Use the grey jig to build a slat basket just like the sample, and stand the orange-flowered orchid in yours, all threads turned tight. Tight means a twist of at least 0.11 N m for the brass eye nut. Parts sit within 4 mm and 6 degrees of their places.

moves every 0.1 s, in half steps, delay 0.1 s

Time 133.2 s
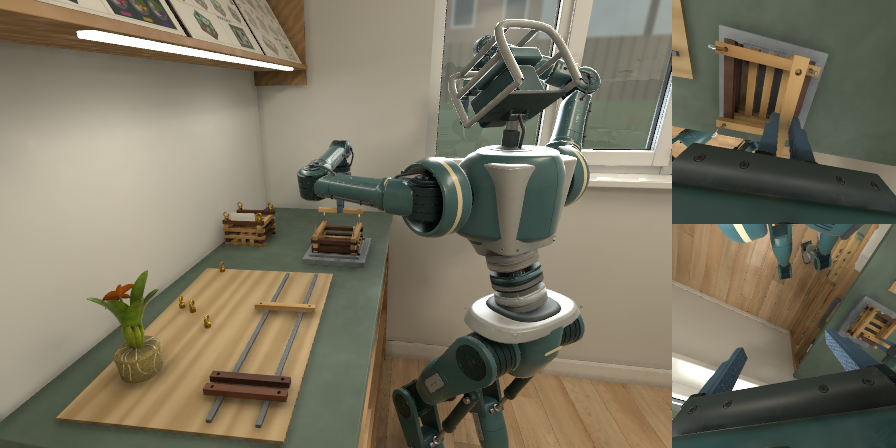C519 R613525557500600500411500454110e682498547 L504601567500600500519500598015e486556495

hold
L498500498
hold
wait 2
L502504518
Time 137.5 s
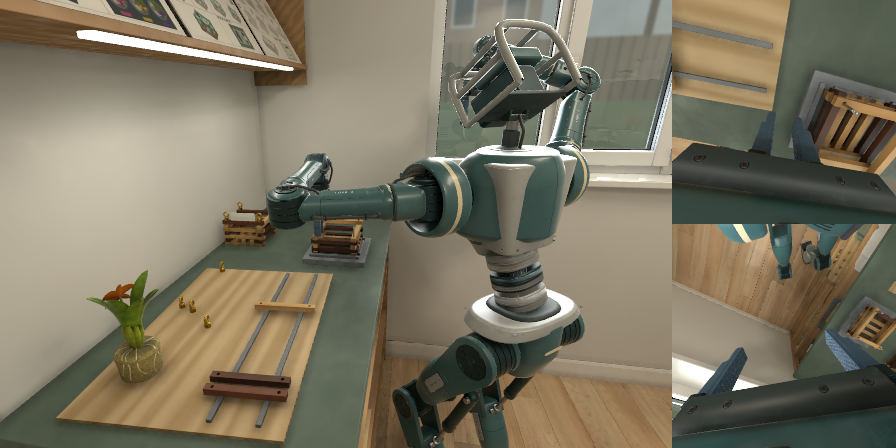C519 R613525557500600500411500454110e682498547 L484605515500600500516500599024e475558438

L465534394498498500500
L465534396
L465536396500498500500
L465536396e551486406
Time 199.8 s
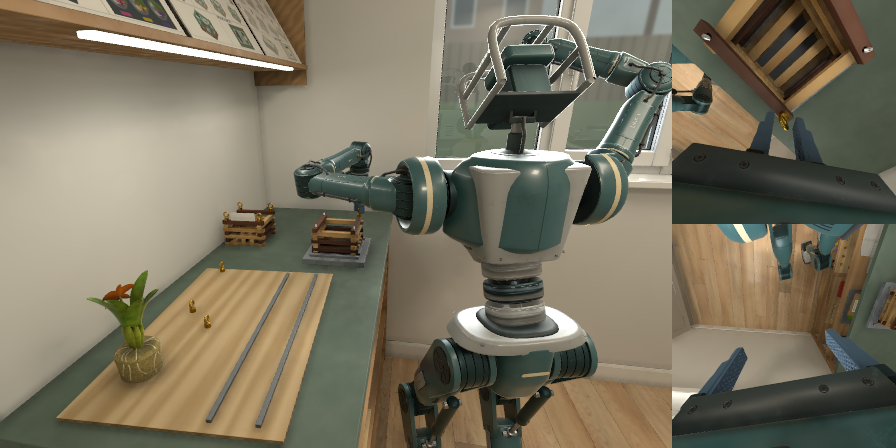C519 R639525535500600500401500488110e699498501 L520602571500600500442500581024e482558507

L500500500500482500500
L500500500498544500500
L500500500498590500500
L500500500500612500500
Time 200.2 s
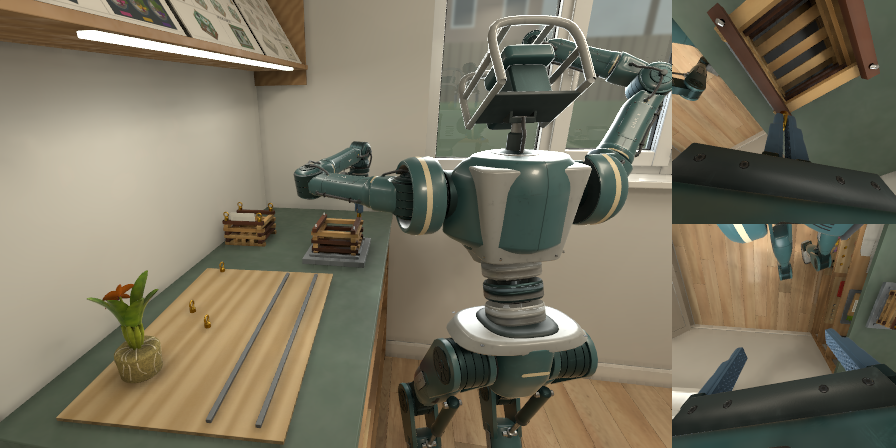C519 R639525535500600500401500488110e699498501 L520602571500600499460500592005e482558507

L500500500500616500500
L500500500500616500500
L500500500500614500500
L500500500500616500500
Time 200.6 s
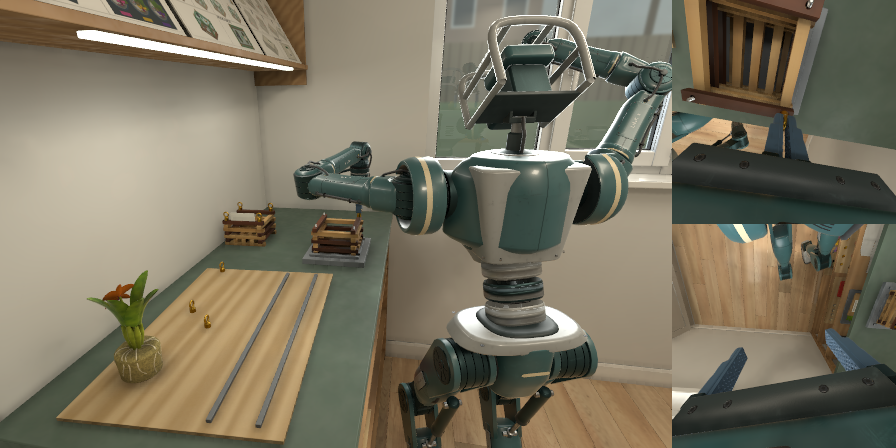C519 R639525535500600500401500488110e699498501 L520602571500600500541500591005e482559507

L500500500498616500500e500494500
L500500500498616500500
L500500500500616500500
L500500500500616500500
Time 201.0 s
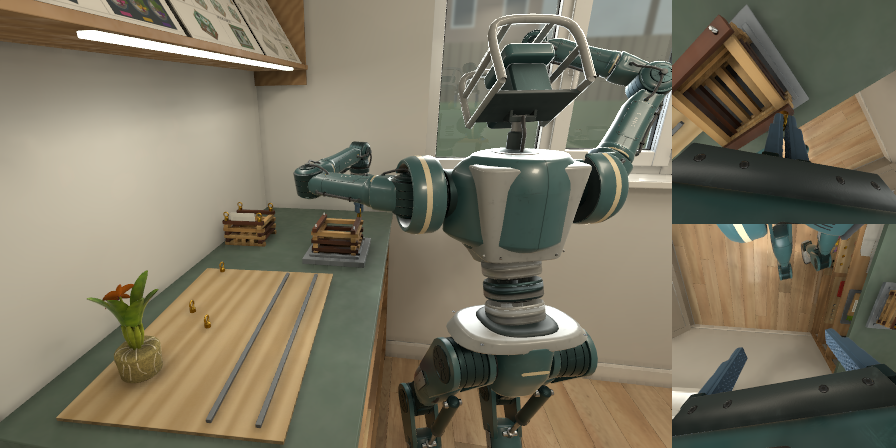C519 R639525535500600500401500488110e700497501 L520603571500600500595500531005e482558507

L500500500500616500500
L500500500500616500500
L500500500500616500500
L500500500498616502500
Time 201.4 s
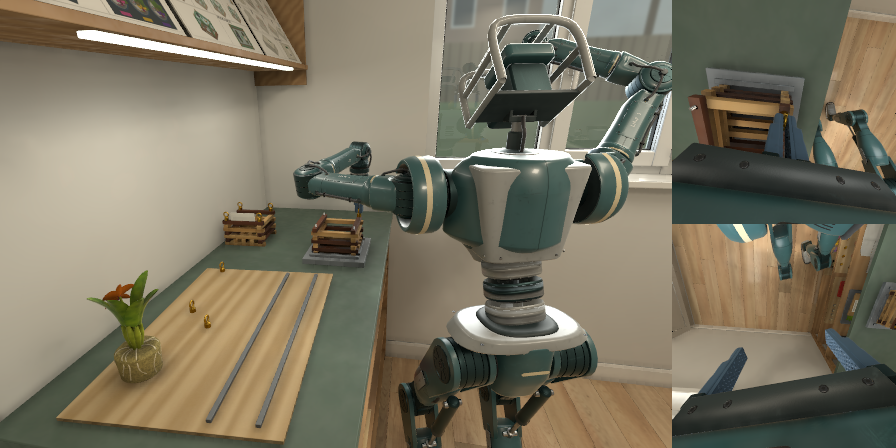C519 R639525535500600500401500488110e700497501 L520603571501600500586500450005e482558507

L500500500498616502500
L500500500500614500500e500490502
L500500500500614500500
L500500500500616500500
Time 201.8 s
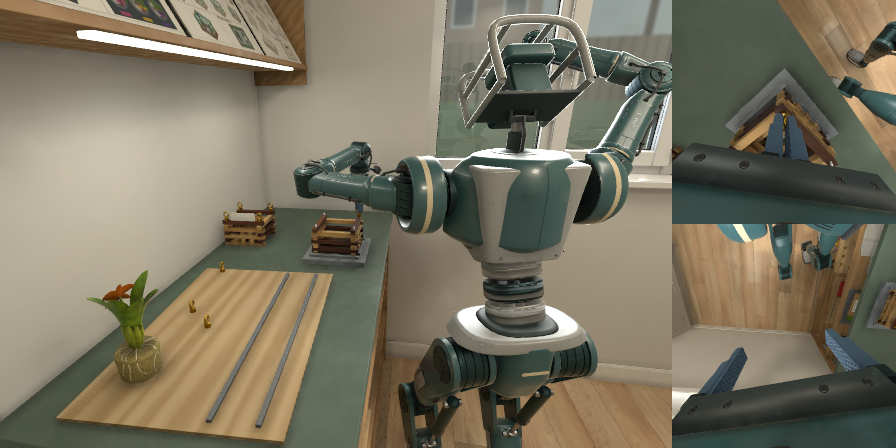C519 R639525535500600500401500488110e700498501 L521603571500600500521500402005e482557507

L500498500498616500500
L500498500498616500500
L500498500500616500500
L500498500500616500500
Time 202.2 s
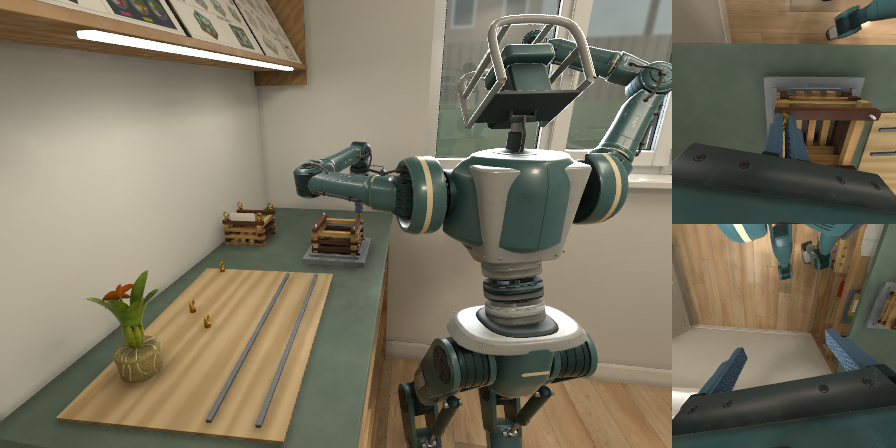C519 R639525535500600500401500488110e700497501 L520603571500600500442500419005e482557507

L500498500500616500500
L500498500498616500500
L500498500498616500500
L500498500500616500500
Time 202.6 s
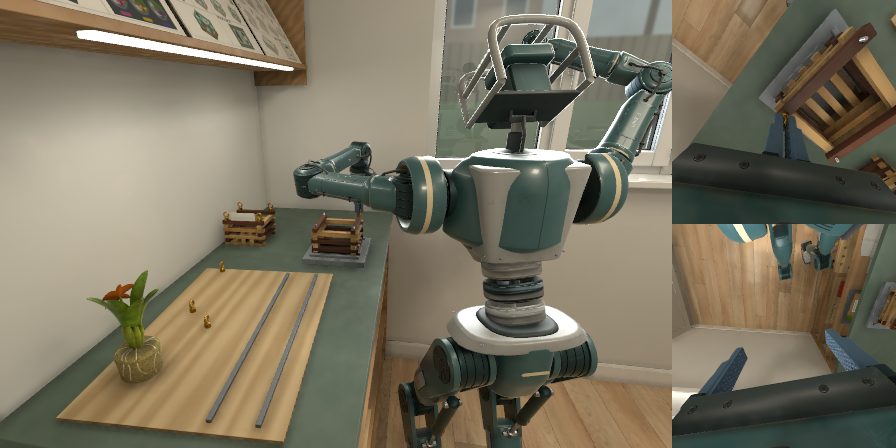C519 R639525535500600500401500488110e700497501 L520603571500600500401500489005e482558507

L500500500500600500522
L500498500500524500500
L500500500500444500500e500492502
L500502500500400500500
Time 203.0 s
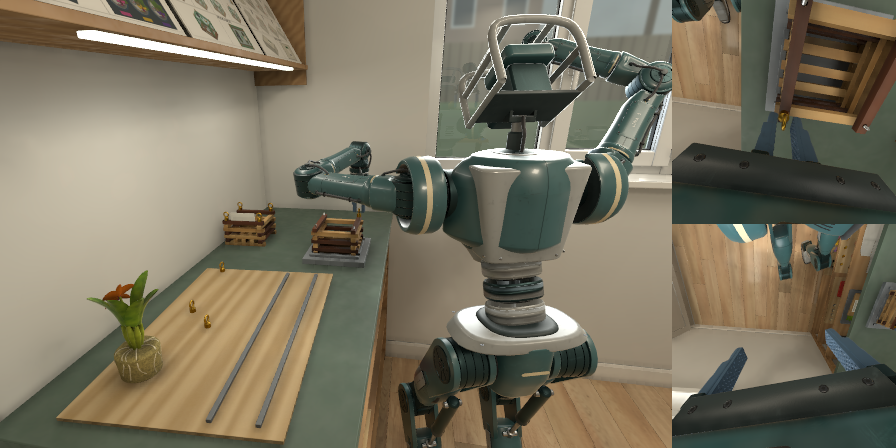C519 R639525535500600500401500488110e700498501 L521602571500600500401500511027e482557507

L500500500500390500500
L500500500500388500500
L500500500500390500500
L500500500500390500500
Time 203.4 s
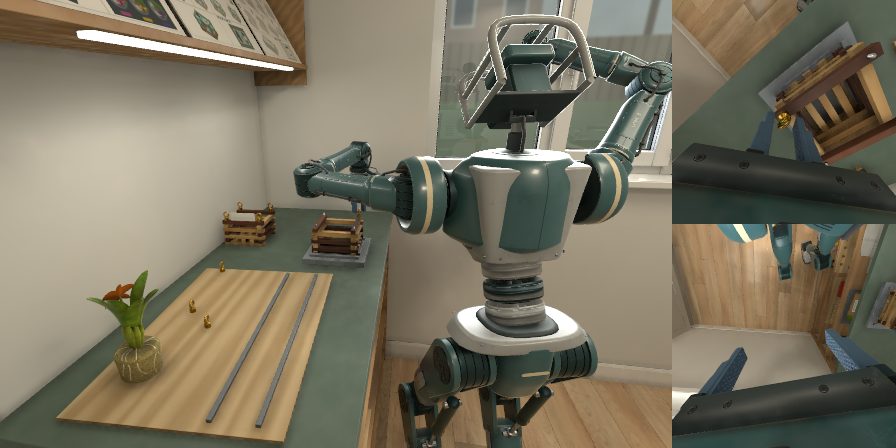C519 R639525535500600500401500488110e700498501 L520602571500600500423500436027e482557507

L500500500502388500500
L500500500502388500500
L500500500500390500500
L500500500500390500500
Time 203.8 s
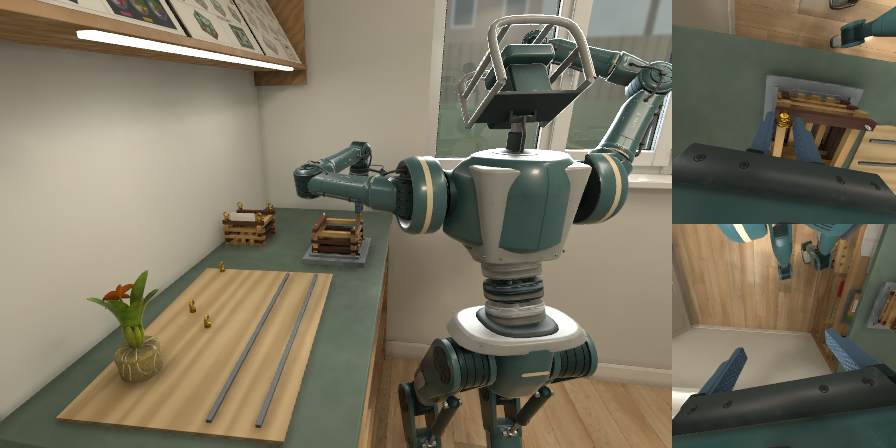C519 R639525535500600500401500488110e700498501 L520602571500600500492500400027e482558507

L500500500500390500500e498494498
L500500500500390500500
L500500500500396500479
L500500500502434500500
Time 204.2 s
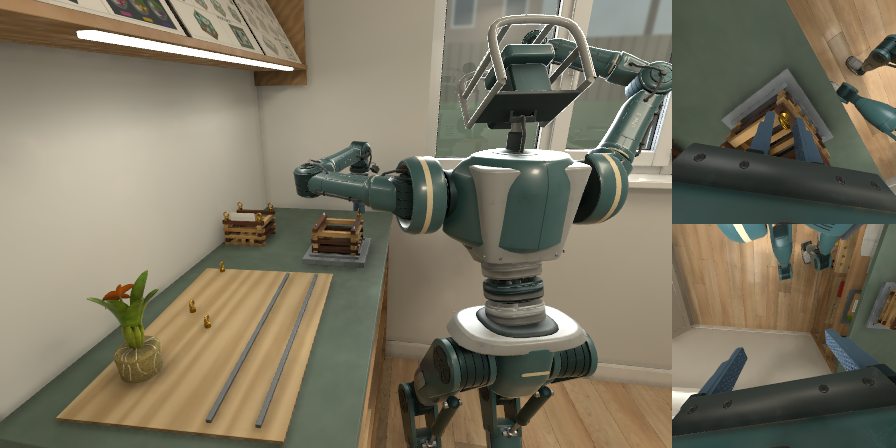C519 R639525535500600500401500488110e700498501 L520602571500600499565499424025e482557507

L500500500502484500500
L500500500500544500500
L500500500498588500500
L500500500498610500500
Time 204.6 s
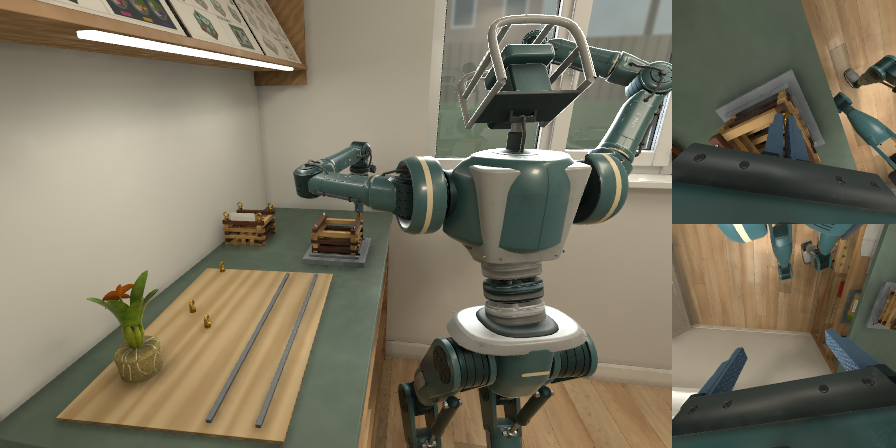C519 R639525535500600500401500488110e700498501 L520602571500600500547500412005e482558507

L500500500500614500500
L500500500500614500500
L500500500500606500500
L500500500500570500500
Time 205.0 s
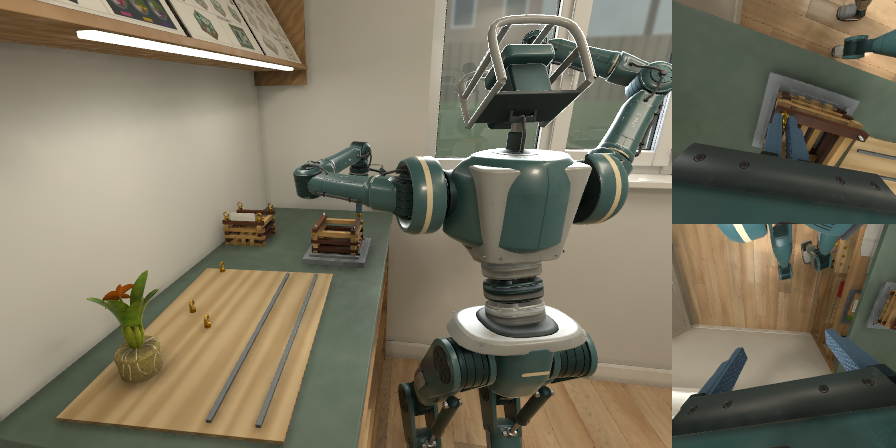C519 R639525535500600500401500488110e700498501 L520602571500600500470500405008e482558507

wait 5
L500502502
hold
hold
hold
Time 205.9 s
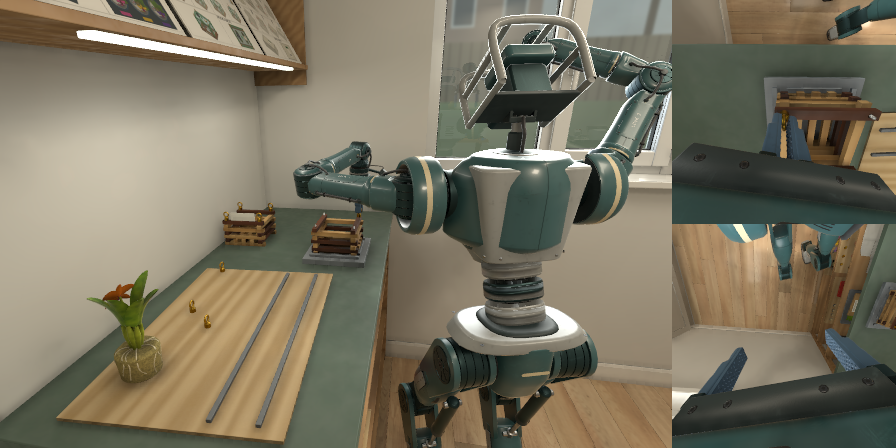C519 R639525535500600500401500488110e700498501 L520602571500600500460500409009e482558507

L500502502500538500500
L500502502500566500500
L500502502500552500500
L500502500500522500500
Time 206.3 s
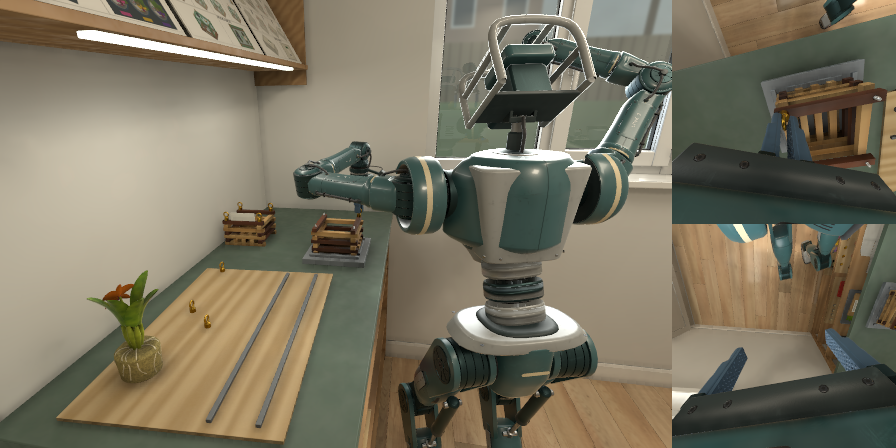C519 R639525535500600500401500488110e700498501 L520602571500600500435500424011e482558507

hold
hold
L500502502500504502517
hold
hold
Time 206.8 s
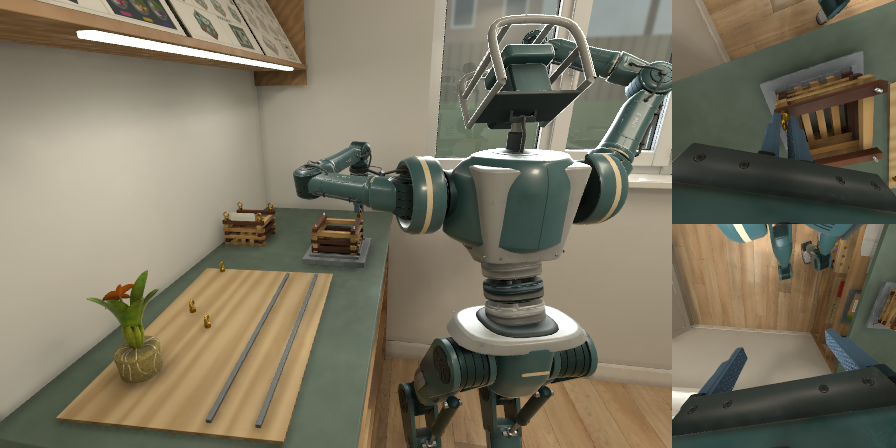C519 R639525535500600500401500488110e700498501 L520603571500600500433500426017e482558507

L500500500
hold
hold
L500488500
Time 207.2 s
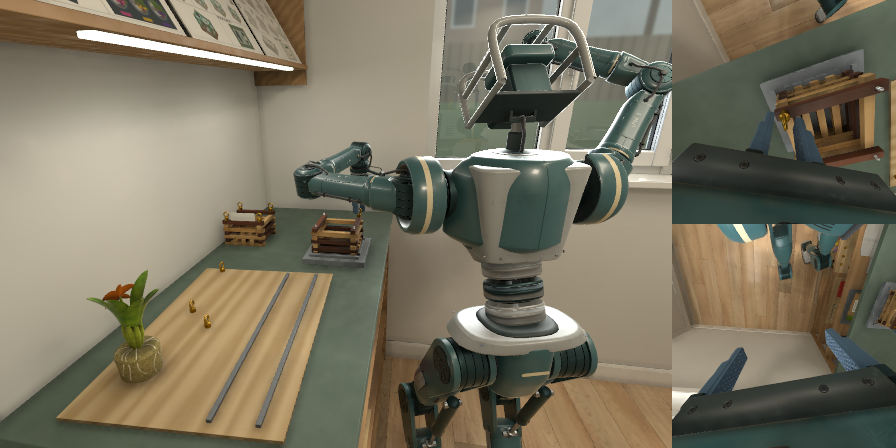C519 R639525535500600500401500488110e700498501 L520603571500600500432500426028e482558507

L500468500e500482502
L490452486500492498500e492474488
L472446462500482498500
L450458436500470500500
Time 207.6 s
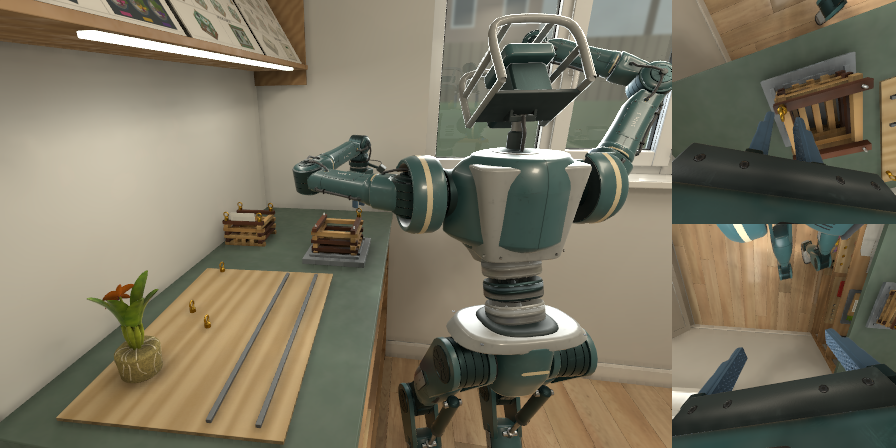C519 R639525535500600500401500488110e700498501 L518594567500600500437500422028e480554504

L437478422500462500500
L431496414498458500500
L429502412498456500500
L429502410500456500500
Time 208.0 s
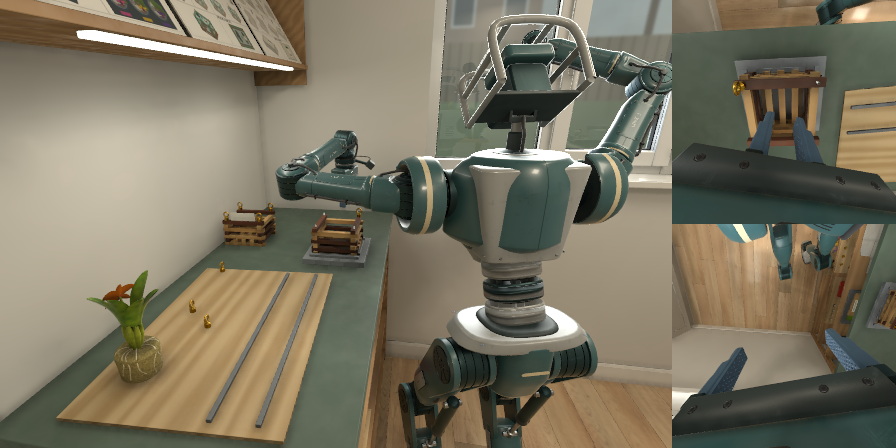C519 R639525535500600500401500488110e700498501 L504591550500600500462500407028e470554485

L429500410500456500500
L429500410500456500500
L429504412498456500500
L429508412498456500500
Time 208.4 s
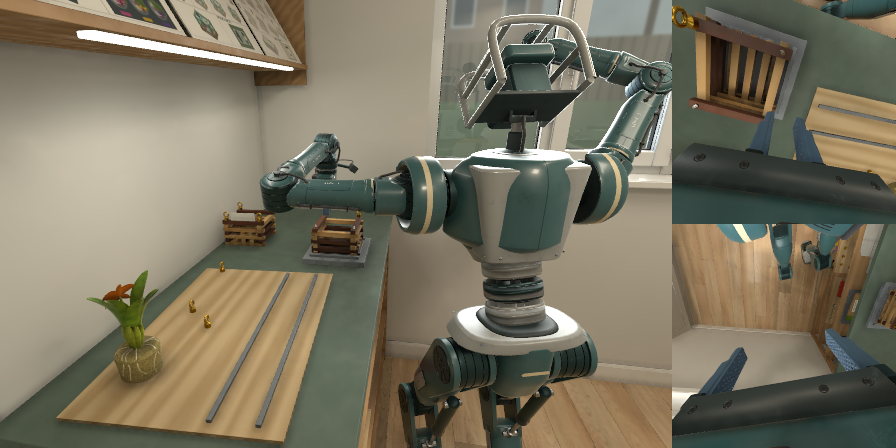C519 R639525535500600500401500488110e700498501 L489592531500600500494500400028e466555462

L429512412498456500500
L431516412500458500500
L431520414500458500500e517504400
L431524412500458500500e525506404
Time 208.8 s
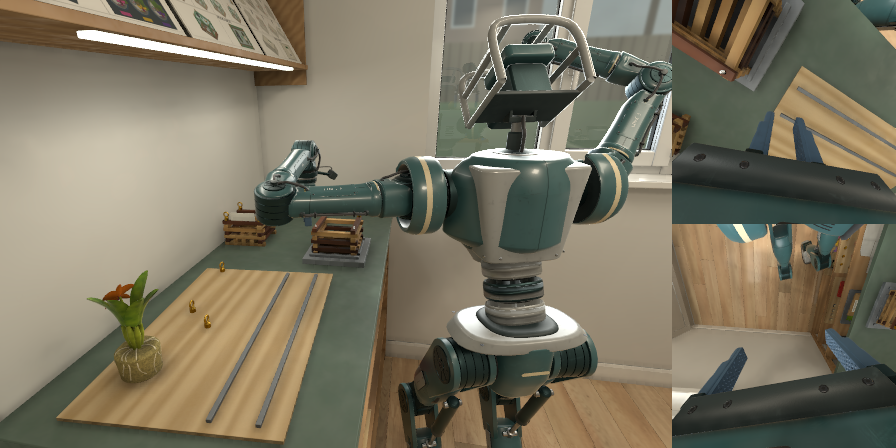C519 R639525535500600500401500488110e700498501 L474595513500600500525500403028e469555440

L431524414500456500500e531504412
L431524414500456500500e533500420
L431524414498458500500e534502430
L431524414498458500500
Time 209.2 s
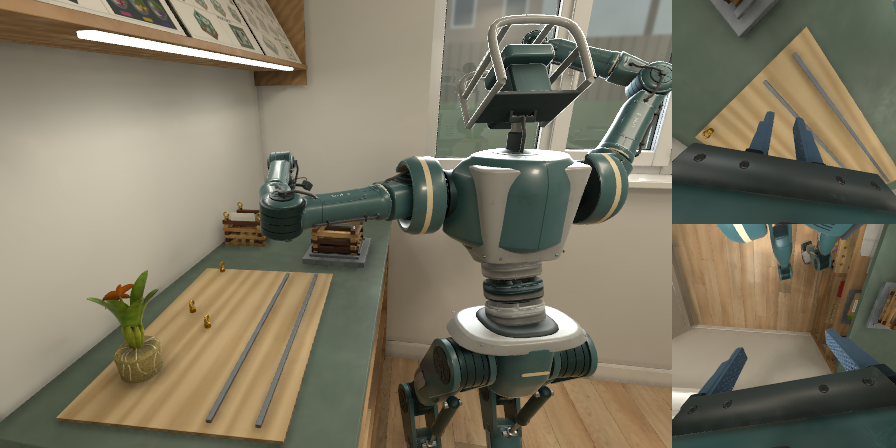C519 R639525535500600500401500488110e700498501 L460600495500600500554500416028e476556422

L431526412500458500500
L431526412500458500500
L431524414500458500500e530504458
L431524416500456500500e524506468
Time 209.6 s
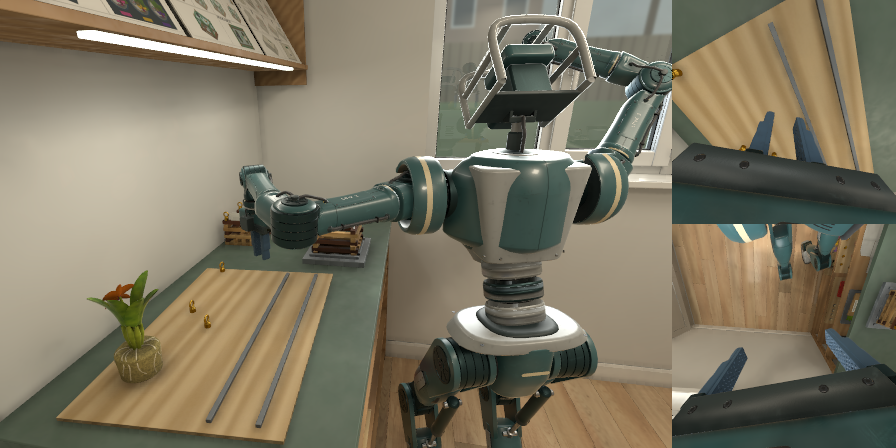C519 R639525535500600500401500488110e700498501 L445605476501600500577500436028e483556411

L431524416500456500500e520506476
L431524414498458502500e514500482
L431524412498458502500e510506490
L431526416500458500500
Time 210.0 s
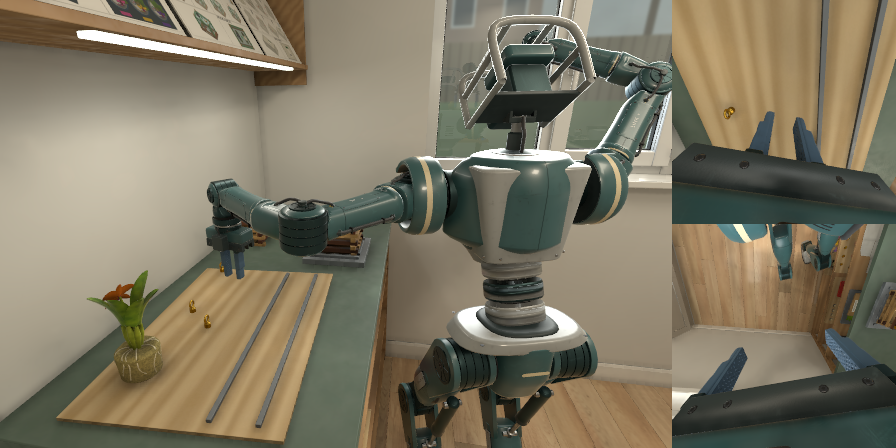C519 R639525535500600500401500488110e700498501 L431610458500600500593500464028e486557407

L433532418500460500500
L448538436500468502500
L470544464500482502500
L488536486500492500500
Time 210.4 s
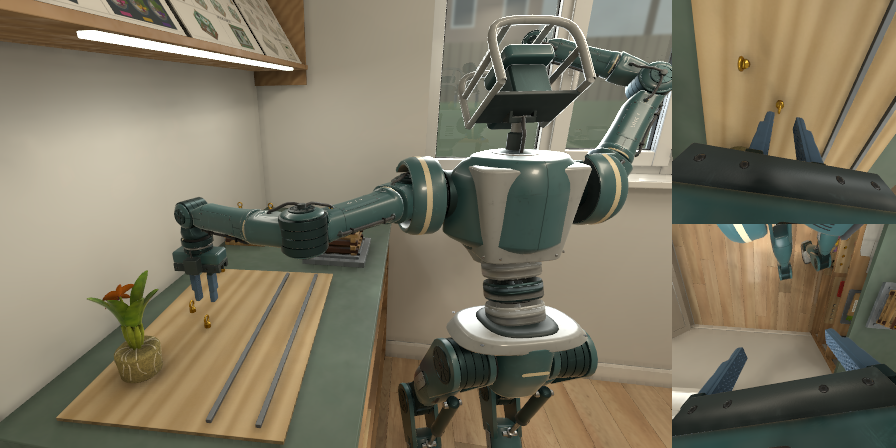C519 R639525535500600500401500488110e700498501 L420618445500600500599500486028e486558408

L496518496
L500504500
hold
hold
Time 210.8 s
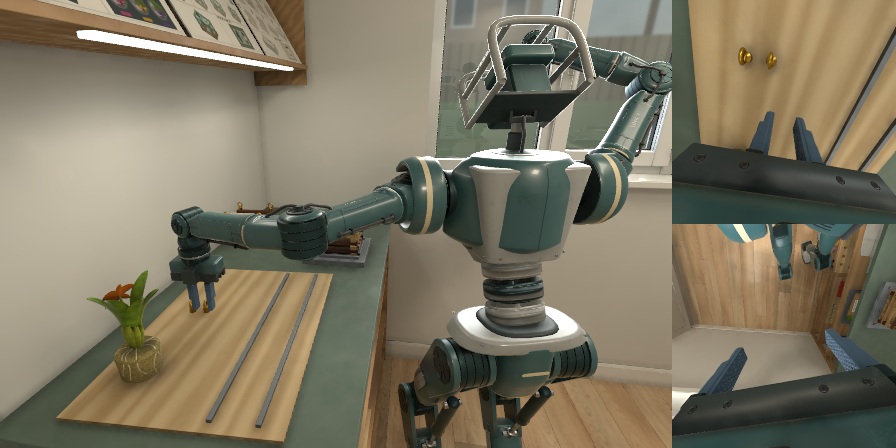C519 R639525535500600500401500488110e700498501 L420620444500600500599500487028e485559408

L496500514
L490498530500498502500
L484498548498496500500e474504532
L480496556498494500500e472506538
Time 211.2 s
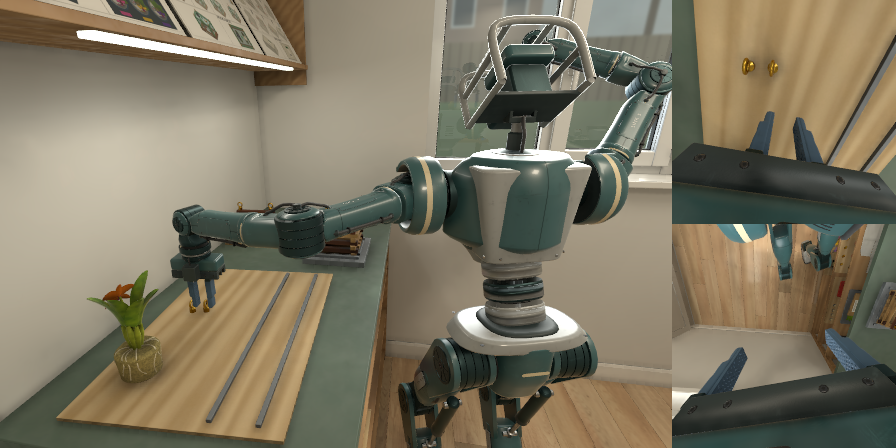C519 R639525535500600500401500488110e699498501 L418620449500600500599500489028e483559412

L480496552500496500500
L486498538500496500500
L494500520
hold
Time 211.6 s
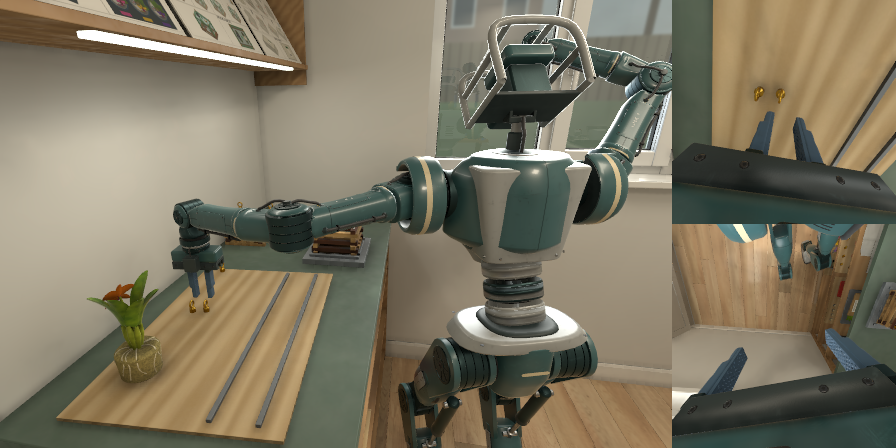C519 R639525535500600500401500488110e700498501 L415620458500600499600500491028e478559418

hold
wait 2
L496500508
L492500518500498500500
L490500524500496500500
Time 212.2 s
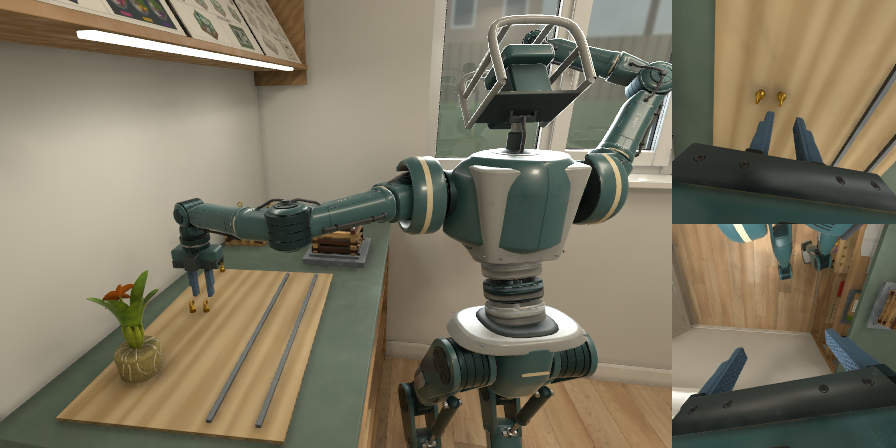C519 R639525535500600500401500488110e700498501 L414619460500600500600500492028e477559419

L492500520500496502500
L494500512
hold
hold
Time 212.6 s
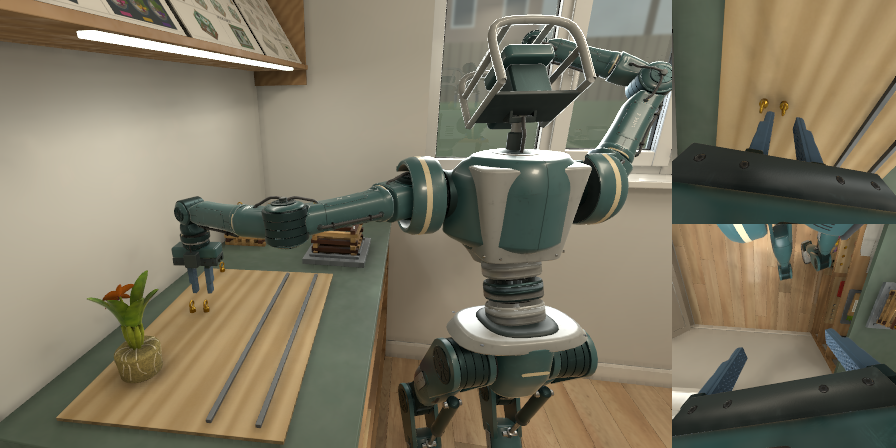C519 R639525535500600500401500488110e700498501 L413620462499600500600501493028e476559422

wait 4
L500500498
hold
hold
hold
L500512500500498498494
